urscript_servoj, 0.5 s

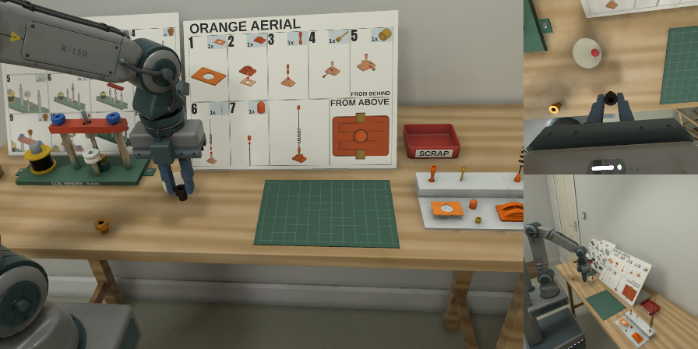R joints 24 -6 -18 127 -2 58 -41, 292 -218 76, 1 -1 -100, 0 -100 1, 23. Torso joints 278. Camera -341 -481 572, 79 15 -59, 12 -99 -9
servoj([0.4141, -0.1102, -0.3172, 2.2244, -0.0406, 1.0119, -0.7087])
rq_move(202)
set_torso([0.278])

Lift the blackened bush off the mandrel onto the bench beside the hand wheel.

servoj([0.4070, -0.1228, -0.3206, 2.2056, -0.0449, 1.0423, -0.7034])
rq_move(225)
set_torso([0.233])
